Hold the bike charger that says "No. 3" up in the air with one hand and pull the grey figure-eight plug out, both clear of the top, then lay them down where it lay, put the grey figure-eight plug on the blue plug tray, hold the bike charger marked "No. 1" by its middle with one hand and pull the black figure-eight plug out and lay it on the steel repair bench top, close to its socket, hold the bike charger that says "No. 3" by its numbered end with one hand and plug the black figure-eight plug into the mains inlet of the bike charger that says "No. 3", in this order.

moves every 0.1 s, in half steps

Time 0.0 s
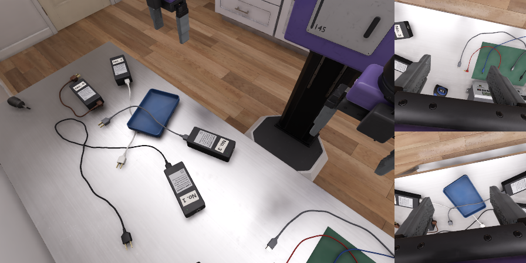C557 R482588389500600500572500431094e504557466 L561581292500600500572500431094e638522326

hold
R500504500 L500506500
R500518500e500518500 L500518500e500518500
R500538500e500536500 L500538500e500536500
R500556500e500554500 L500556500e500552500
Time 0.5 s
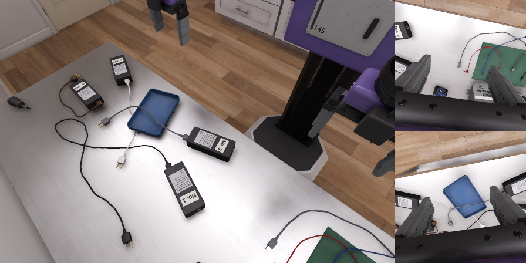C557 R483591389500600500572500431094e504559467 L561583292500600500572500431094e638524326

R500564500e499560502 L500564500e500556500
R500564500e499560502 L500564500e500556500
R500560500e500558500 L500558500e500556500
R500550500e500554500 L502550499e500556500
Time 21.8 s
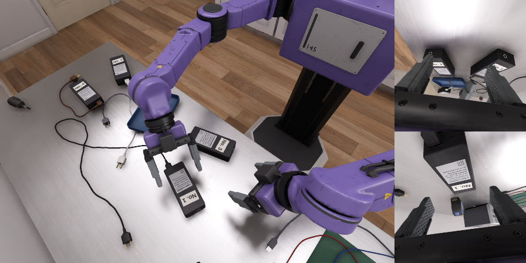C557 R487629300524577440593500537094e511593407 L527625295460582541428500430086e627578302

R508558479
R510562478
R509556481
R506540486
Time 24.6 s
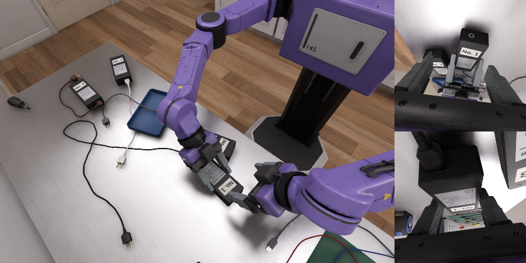C557 R512642302544577454572500569060e511600408 L527625294460582541428500430086e627578302

hold
hold
R502502499500500500524
hold
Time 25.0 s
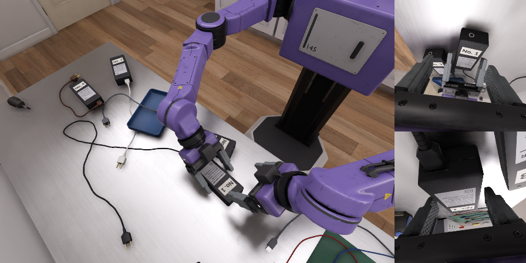C557 R512642302544577453572500569084e511600408 L527625294460582541428500430086e627578302

hold
R501500502
R499498502
R495488506
R492472509 L498500501
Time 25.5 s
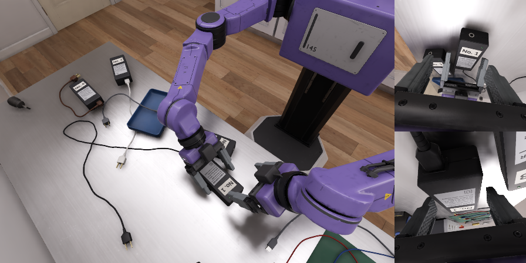C557 R512642302545577454572500569084e510600408 L527625294460582541428500430086e627578302

R486450515 L493502504
R479434521503500503491 L480504510498502499500
R467438529511500509500 L454508522494502493500
R459456537520500519474 L432514532491502490500
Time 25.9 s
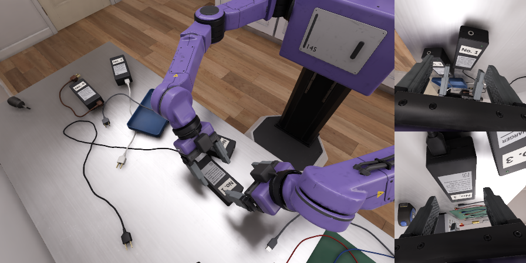C557 R509633305543578455572500569075e509595410 L524626296461583541428500431086e624579304

R447488545534500532500 L425516537491502490500
R439510549544502541484 L435516534491502492500
R436524552550502548500 L458510521
R438526550550502550494 L480504510
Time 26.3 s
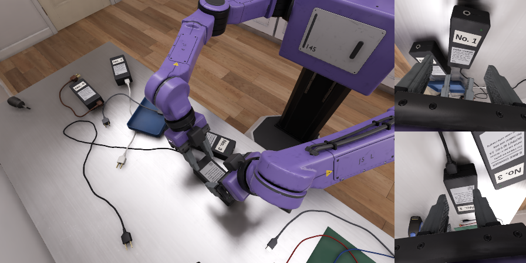C557 R501632312530591470572500569042e512587407 L514628301466586538427501432086e609583314

R446522543542502542500
R458516533532502532500 L498500501
R473508521520500519500
hold
